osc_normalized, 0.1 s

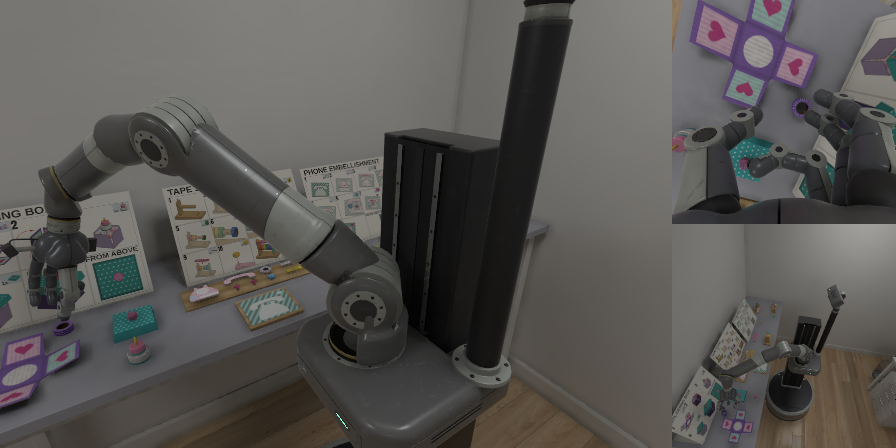R 547 -510 101, 29 5 -96, 31 -95 4, 56, tips 0 -41 176, 30 47 178, 0 38 178, -30 -25 119. Base. Camera 376 415 583, -49 -78 -39, -85 53 -1

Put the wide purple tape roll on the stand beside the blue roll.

[0.012, -0.073, -0.059, 0.022, -0.019, -0.045, 0.28, 0.000, 0.000, 0.000, 0.000, 0.000, 0.000, 0.000, 0.000, 0.000, 0.000, 0.000, 0.000, 0.000, 0.000, 0.000]
